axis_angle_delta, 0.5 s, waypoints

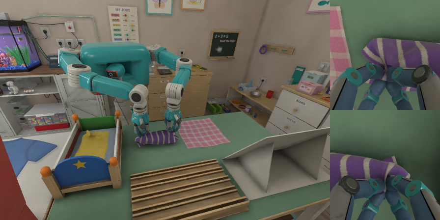R 543 -15 72, -1 0 -100, -84 -55 1, 4, tips 0 -9 121, 9 0 124, 0 8 124, -9 0 123. L 576 139 73, 0 0 -100, 54 -84 0, 6, tips 0 11 122, 12 0 124, 0 -8 123, -10 0 123. Base. Camera 1118 -178 546, -78 39 -50, 44 90 3

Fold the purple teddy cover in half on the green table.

right position: -0.9 0.1 -2.5; rotation: -0.71 -0.70 0.04 0.2; gripper: 0.0; thumb: 0.0 1.1 -0.6; index: -2.5 0.0 -1.8; middle: 0.0 -2.7 -1.9; ring: 2.3 0.0 -1.6
left position: -0.8 0.2 -2.5; rotation: 0.50 -0.85 -0.17 0.2; gripper: 0.0; thumb: 0.0 -1.4 -0.8; index: -2.7 0.0 -1.8; middle: 0.0 2.2 -1.6; ring: 2.5 0.0 -1.7
base: 0.0 0.0 0.0
